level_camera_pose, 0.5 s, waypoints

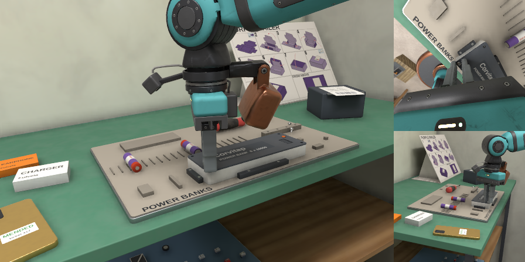R 10 208 458, 0 100 0, -7 0 100, 13. Camera 1106, -2 32 95, 100 5 0
R503552365500600500493500600013

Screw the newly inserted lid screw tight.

R503552364500600500405501532013
